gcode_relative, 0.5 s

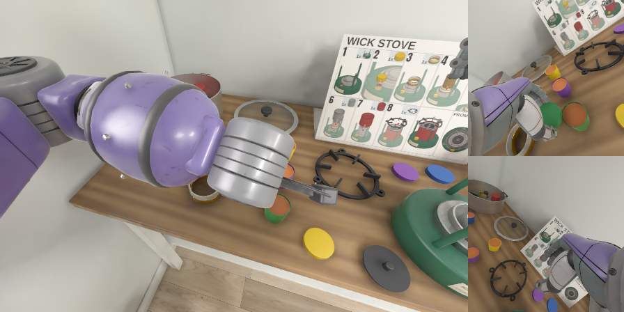R 453 -339 1154, 0 0 -100, 100 10 0, 40, tips 15 19 125, 24 74 125, 7 74 125, -10 40 66. L 396 -38 941, 0 0 -100, -99 16 0, 52, tips 15 -12 124, 25 -79 125, 6 -80 125, -10 -40 58. Base. Head 3 47. Camera 178 4 1270, 68 3 -73, 5 -100 0

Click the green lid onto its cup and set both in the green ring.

T1 G91 G1 X0.0 Y0.0 Z0.0 A0.0 B0.0 C0.0 S39.6
T2 G91 G1 X-18.1 Y-38.2 Z4.9 A0.0 B0.0 C0.0 S37.1
T2 M100 (ring) 0.0 -1.2 -1.0
